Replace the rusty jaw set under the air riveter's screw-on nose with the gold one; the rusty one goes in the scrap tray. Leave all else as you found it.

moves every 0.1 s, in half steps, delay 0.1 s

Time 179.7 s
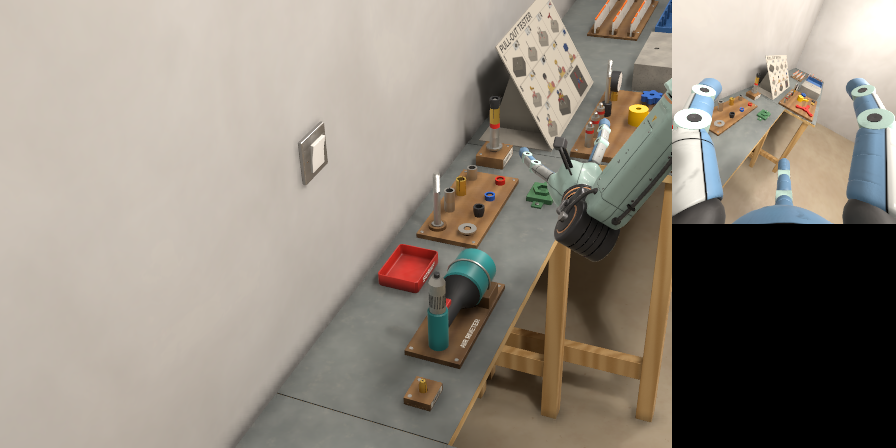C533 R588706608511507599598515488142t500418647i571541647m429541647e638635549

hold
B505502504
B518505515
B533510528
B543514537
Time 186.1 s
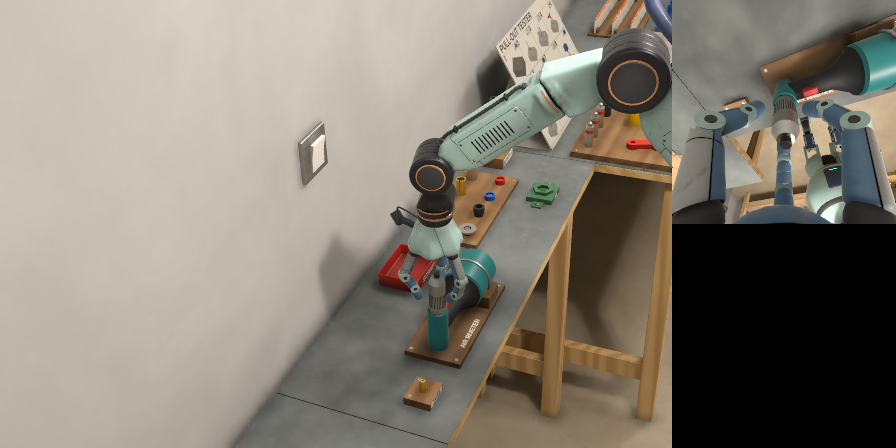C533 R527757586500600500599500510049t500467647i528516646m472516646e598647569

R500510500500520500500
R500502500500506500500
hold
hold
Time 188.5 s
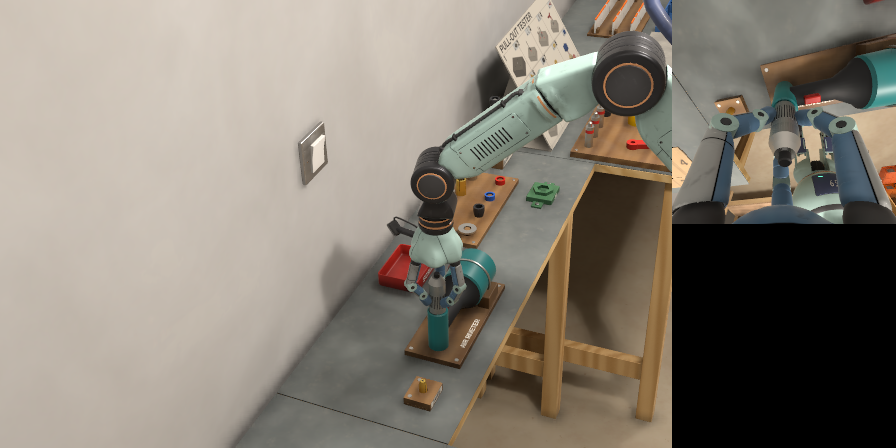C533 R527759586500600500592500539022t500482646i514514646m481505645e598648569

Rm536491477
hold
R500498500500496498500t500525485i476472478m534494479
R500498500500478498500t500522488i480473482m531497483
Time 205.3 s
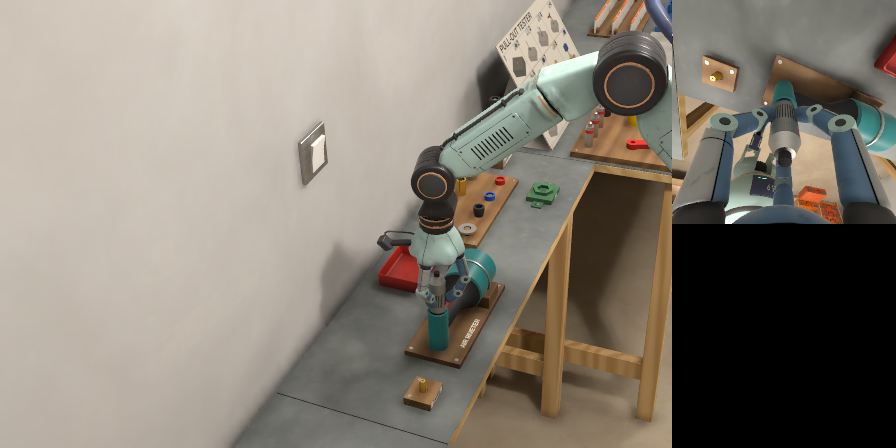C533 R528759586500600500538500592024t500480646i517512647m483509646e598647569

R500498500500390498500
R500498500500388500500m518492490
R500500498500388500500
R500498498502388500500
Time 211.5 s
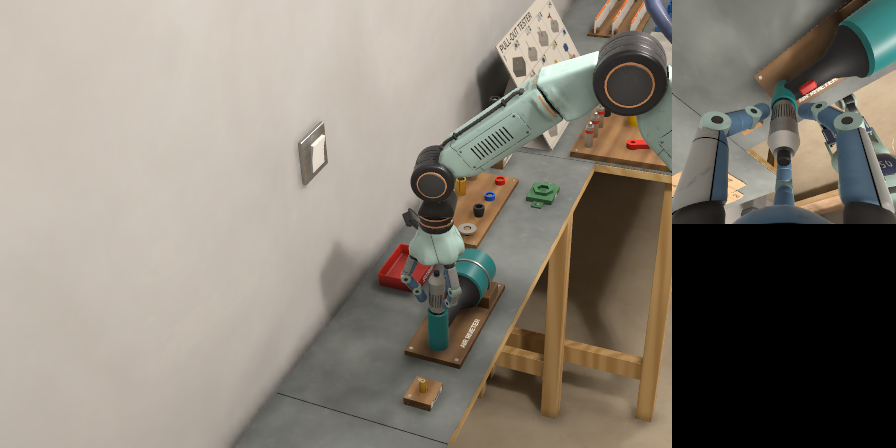C533 R528759586500600500600500496037t500473647i523514647m477514646e598647569

hold
Rt500505500i495497500m504498500
hold
Rt500505500i495497500m504498500
Rt500505500i495497500m504497500
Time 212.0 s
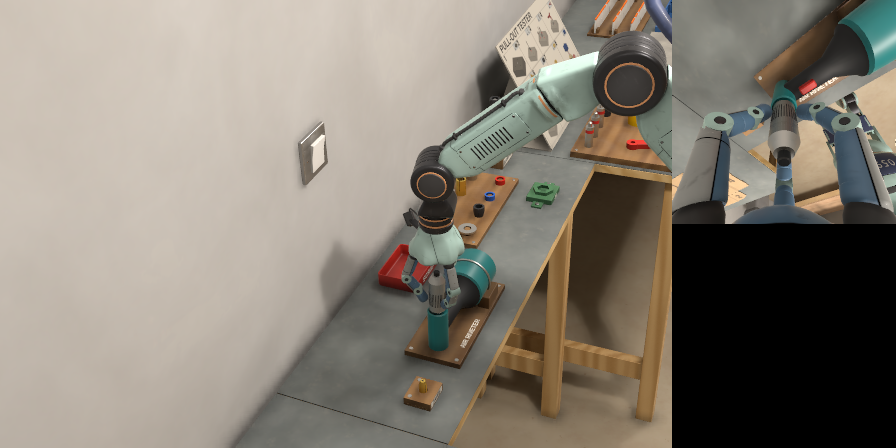C533 R527759586500600500600500496030t500477647i519512647m480512646e598647569

R500500500500498500500t500501500i499499499m504497500
R500500500500494500500m504497500
R500500500500472500500t500505498i493496497m504498498
R500500500500444500500t500511496i486492494m510494495
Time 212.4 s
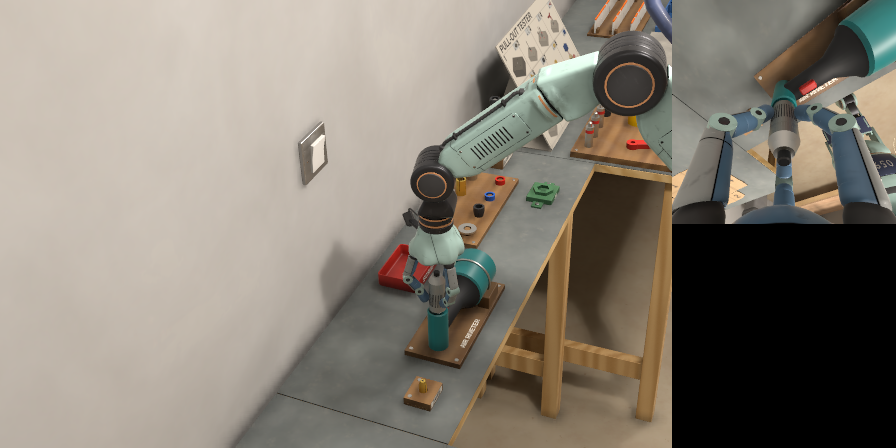C533 R528758586500600500600500498027t500478647i519511647m482510647e598647569

R500500500500418500500t500513495i484489493m513494493
R500498500500400500500
R500498500500392500500t500512495i485488492m514494493
R500500500500388498500t500514493i484487490m516493491
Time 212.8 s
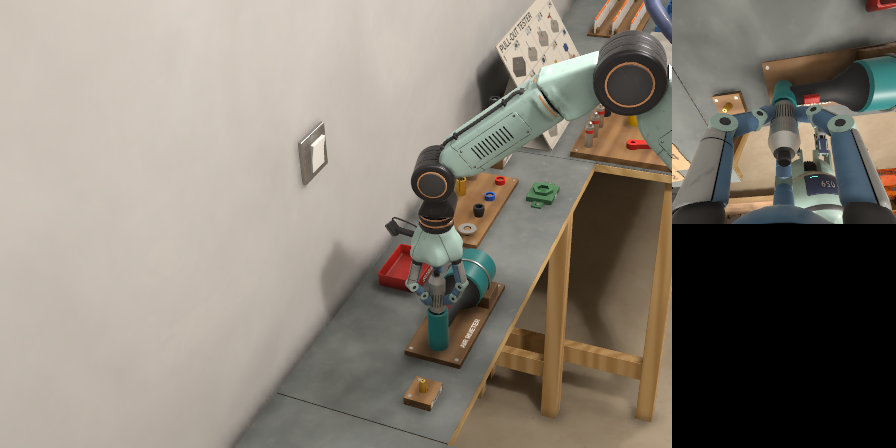C533 R528758586500600500585500552024t500480647i517512647m483509646e598647569

R500500498500390498500t500515493i482486489m518492490
R500498498500390500500t500516493i481485488m518491490
R500498500500390500500t500515493
R500498500500388500500
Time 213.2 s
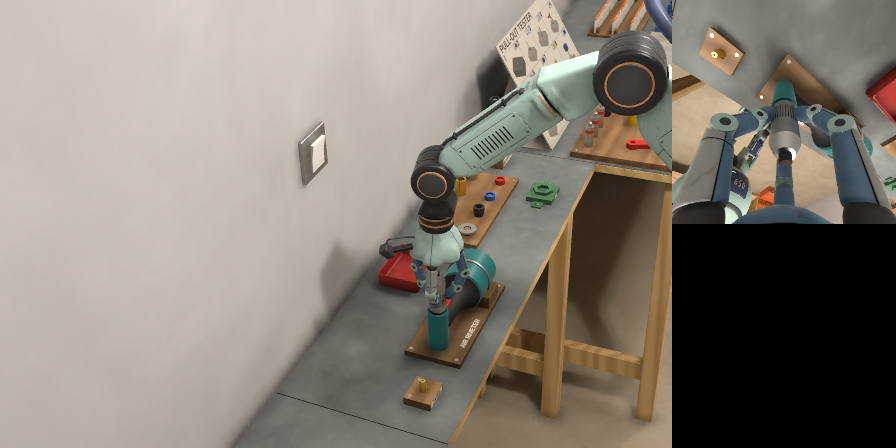C533 R528758586500600500508500600024t500480646i517511647m483510646e598647569

R500498498500390498500
R500498498502390499500
R500498498502388500500
R500498498500390500500
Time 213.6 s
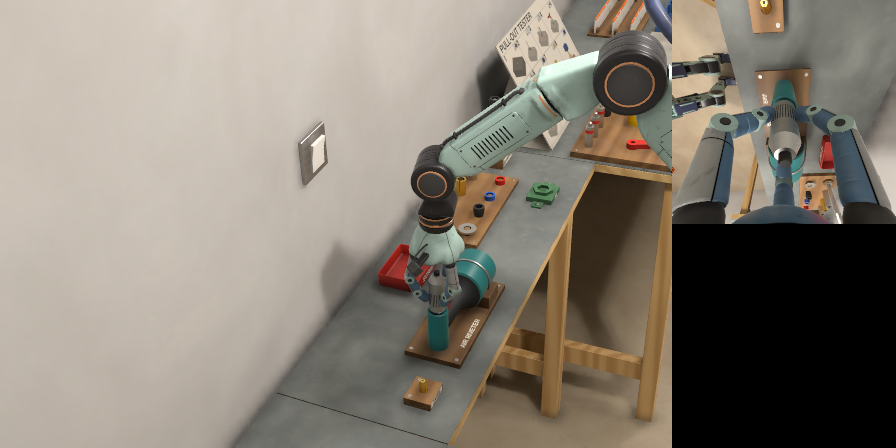C533 R528758586500600500431500573024t500480646i517511647m483510646e599647569

R500498498500392498500
R500498498500390498500i482484488m519492490
R500498498500388498500
R500498498502390499500
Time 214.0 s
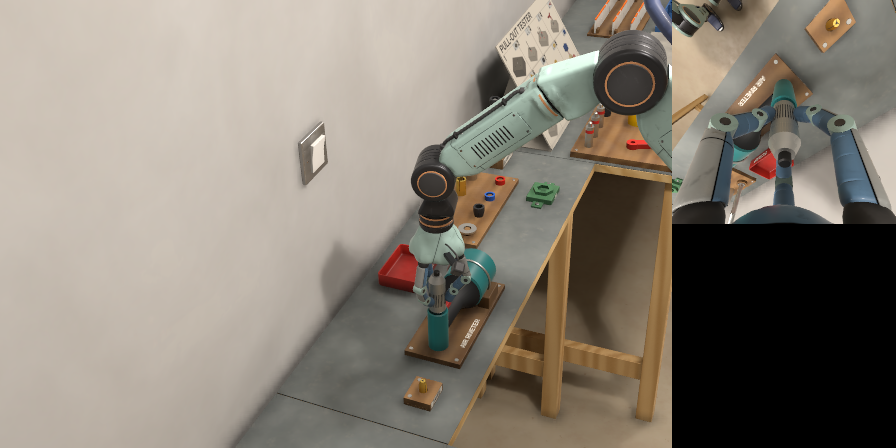C533 R527758586500600500400500498024t500480646i517511647m483510646e598647569

R500498498502392500500
R500498498500392500500
R500498498500388498500
R500498498502388499500
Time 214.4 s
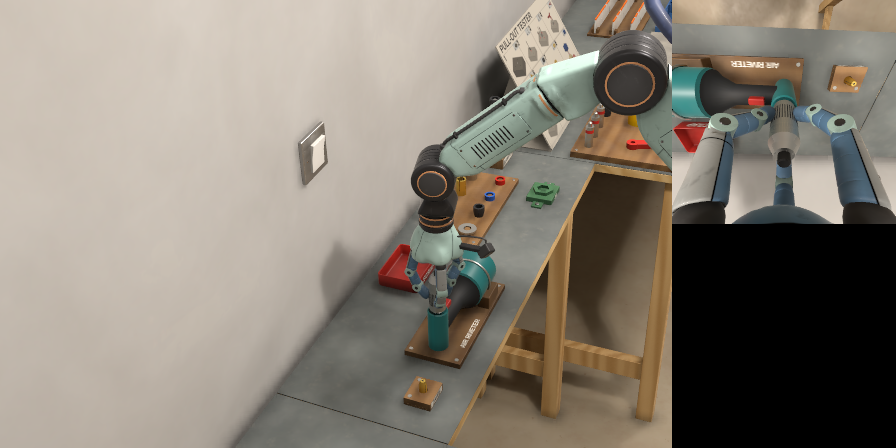C533 R527758586500600500425500434024t500480647i517511647m483510646e598647569

R502498499502390500500
R502498499500390500500
R502498499500388498500
R502498499500390498500
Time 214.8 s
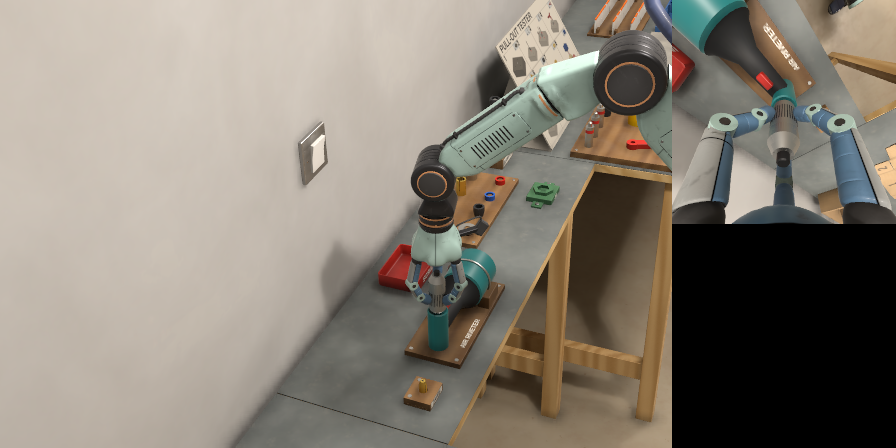C533 R527758586500600500499500400024t500480647i517510647m483510646e598647569

R502498499502390500500
R502498500502394500500
R502498500500408500500
R500498500500430500500
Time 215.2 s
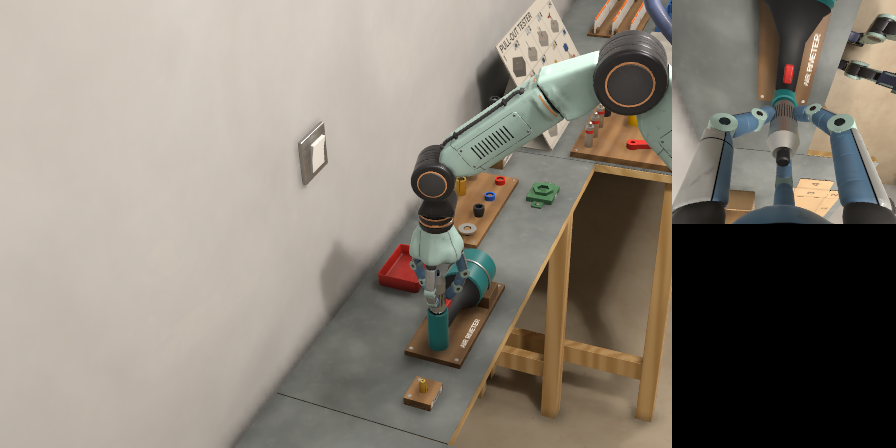C533 R527758586500600500579500439024t500480647i517510647m484510646e598647569

R500498500500462500500
R500498500500488500500
R500498500500498500500
hold
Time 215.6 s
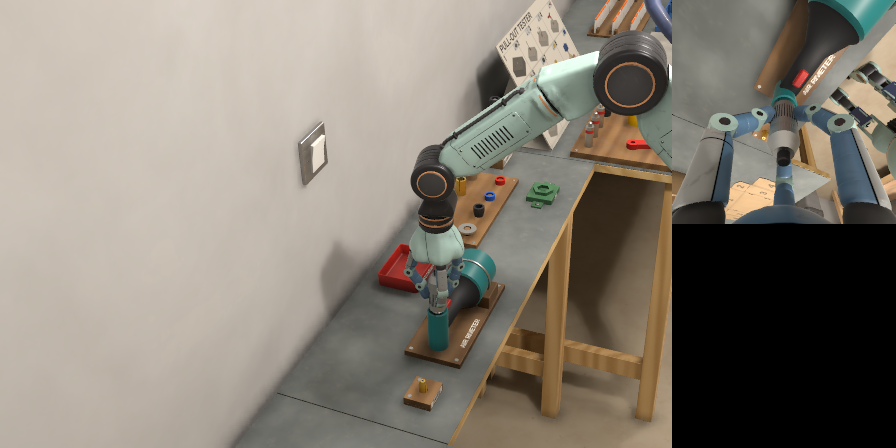C533 R527758586500600500591500460024t500480647i518510647m484510646e598647569

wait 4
R500496500
hold
hold
Rt500512495i486488492m514493493
R500498500500506500500t500504499i495496498m505498498
R500498500500530500500t500499500i501500500m499501500
R502498500500558500500t500497500i502502500m497501500
